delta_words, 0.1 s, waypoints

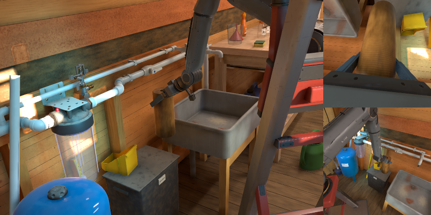R -44 585 1486, -57 62 54, -69 0 -73, 107. Camera 1372, -2 39 92, 100 6 0

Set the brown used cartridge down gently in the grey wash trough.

R right 35 up 32 away 28 cw 2 close 9
